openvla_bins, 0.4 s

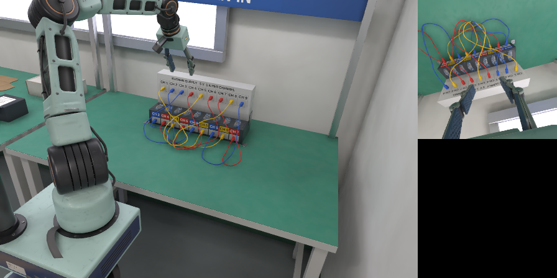R -105 -274 1200, 12 52 85, -94 -22 27, 70. Base. Camera 674, 6 -86 -50

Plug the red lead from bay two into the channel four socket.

done
